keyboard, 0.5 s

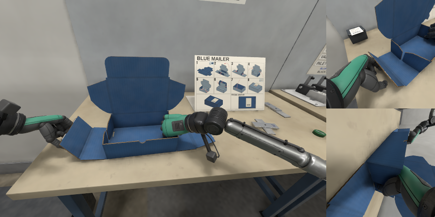R 41 353 400, -8 63 77, -98 9 -18, 0, tips 13 39 124, 17 51 125, 6 45 62, -10 43 56, -22 42 51. L -297 342 309, 47 88 -5, -13 1 -99, 22, tips 15 -22 125, 15 -73 125, 6 -44 75, -10 -40 66, -21 -39 60. Base. Camera 376, 3 53 85, 100 -5 0

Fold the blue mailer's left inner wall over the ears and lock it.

L> d44 r47 w5 i9 e16 j14 x1 index 1 1 1
